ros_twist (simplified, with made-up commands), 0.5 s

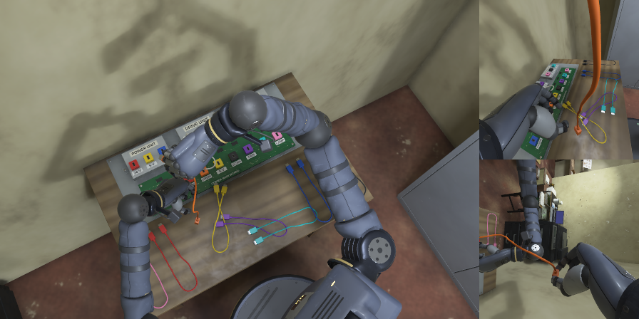R 538 -61 554, 69 19 -70, -26 97 0, 3, tips 15 34 124, 16 59 125, 7 45 62, -10 43 55, -22 42 50. L 519 -66 230, -38 -10 -92, -26 97 0, 16, tips 16 -25 124, 15 -69 126, 6 -44 74, -10 -40 66, -21 -39 59. Base. Camera 230 141 1489, 19 -29 -94, -79 -61 3

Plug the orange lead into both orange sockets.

right_twist: {linear: {x: 0.000, y: 0.000, z: 0.000}, angular: {x: 0.00, y: 0.00, z: 0.00}}
right_gripper: {position: 0.000}
right_thumb: {thumb_x: 0.000, thumb_y: 0.000, thumb_z: 0.000}
right_index: {index_x: 0.000, index_y: 0.000, index_z: 0.000}
right_middle: {middle_x: 0.000, middle_y: 0.000, middle_z: 0.000}
right_ring: {ring_x: 0.000, ring_y: 0.000, ring_z: 0.000}
right_little: {little_x: 0.000, little_y: 0.000, little_z: 0.000}
left_twist: {linear: {x: 0.000, y: 0.000, z: 0.000}, angular: {x: 0.00, y: 0.00, z: 0.00}}
left_gripper: {position: 0.016}
left_thumb: {thumb_x: 0.000, thumb_y: 0.000, thumb_z: 0.000}
left_index: {index_x: 0.000, index_y: 0.000, index_z: 0.000}
left_middle: {middle_x: 0.000, middle_y: 0.000, middle_z: 0.000}
left_ring: {ring_x: 0.000, ring_y: 0.000, ring_z: 0.000}
left_little: {little_x: 0.000, little_y: 0.000, little_z: 0.000}
cmd_vel: {linear: {x: 0.000, y: 0.000}, angular: {z: 0.000}}
